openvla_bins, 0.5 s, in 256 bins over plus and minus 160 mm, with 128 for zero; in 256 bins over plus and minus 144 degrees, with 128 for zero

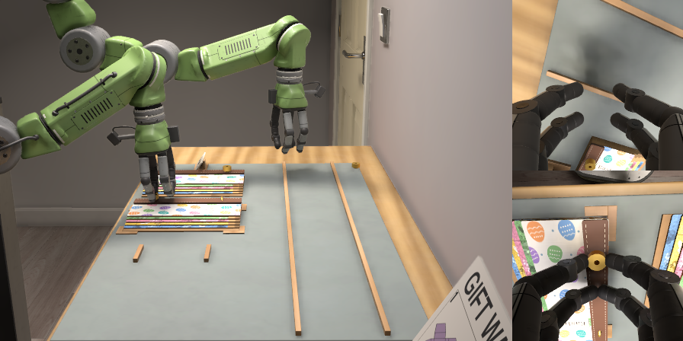R -193 44 1338, 11 95 30, 2 -30 95, 14, tips 18 -15 146, 18 15 146, -18 7 143, -18 -7 143. L 77 -61 1549, 1 95 30, 33 28 -90, 30, tips 18 23 147, 18 -23 147, -18 -23 147, -18 23 146. Base. Camera 1289, -1 -95 -30

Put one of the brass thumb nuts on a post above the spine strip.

120 131 117 128 178 144 0 128 128 128 128 128 128 128 128 128 128 128 128 128 128 128 128 128 128 61 128 128 128 128 128 128 128 128 128 128 128 128 128 128 128
